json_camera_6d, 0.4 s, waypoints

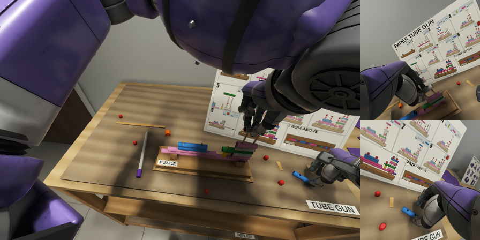R 370 152 383, 0 69 72, 66 -54 52, 27, tips 15 26 124, 24 68 126, 7 67 125, -10 40 66. L 160 15 308, 1 69 72, -12 72 -69, 8, tips 15 -33 124, 24 -57 125, 6 -56 125, -10 -43 55. Base. Head 28 46. Camera 432, 0 -69 -72
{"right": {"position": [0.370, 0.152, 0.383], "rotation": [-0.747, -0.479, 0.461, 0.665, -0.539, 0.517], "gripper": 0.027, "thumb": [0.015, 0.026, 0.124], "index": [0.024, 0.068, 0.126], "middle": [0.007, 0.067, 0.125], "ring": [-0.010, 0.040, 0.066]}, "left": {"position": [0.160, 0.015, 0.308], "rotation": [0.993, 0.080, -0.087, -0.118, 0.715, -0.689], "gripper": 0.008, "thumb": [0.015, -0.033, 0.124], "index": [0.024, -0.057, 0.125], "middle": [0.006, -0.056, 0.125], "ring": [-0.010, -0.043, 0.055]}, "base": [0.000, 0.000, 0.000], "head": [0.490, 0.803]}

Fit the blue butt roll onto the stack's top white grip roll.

{"right": {"position": [0.370, 0.155, 0.384], "rotation": [-0.747, -0.477, 0.463, 0.665, -0.537, 0.519], "gripper": 0.027, "thumb": [0.014, 0.025, 0.124], "index": [0.024, 0.068, 0.125], "middle": [0.007, 0.067, 0.125], "ring": [-0.010, 0.040, 0.065]}, "left": {"position": [0.161, 0.014, 0.309], "rotation": [0.989, 0.112, -0.095, -0.146, 0.713, -0.686], "gripper": 0.000, "thumb": [0.016, -0.045, 0.121], "index": [0.023, -0.051, 0.123], "middle": [0.005, -0.051, 0.123], "ring": [-0.010, -0.043, 0.055]}, "base": [0.000, 0.000, 0.000], "head": [0.487, 0.803]}
